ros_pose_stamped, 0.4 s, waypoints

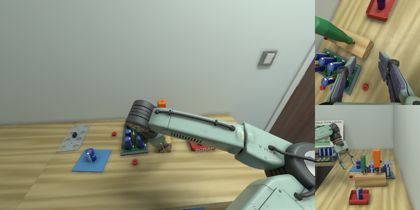R 617 -139 131, 36 -33 -87, -92 -26 -29, 55. Base. Camera 242 -24 553, 82 -23 -52, -27 -96 0
pose: {position: {x: 0.6171, y: -0.1386, z: 0.1306}, orientation: {x: 0.751, y: -0.609, z: 0.254, w: 0.015}}
gripper: {position: 0.0548}
base: {forward: 0.0000, left: 0.0000, turn_left: 0.000}

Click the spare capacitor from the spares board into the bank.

pose: {position: {x: 0.6414, y: 0.0083, z: 0.1283}, orientation: {x: 0.627, y: -0.767, z: 0.133, w: -0.019}}
base: {forward: -0.0001, left: 0.0000, turn_left: 0.000}
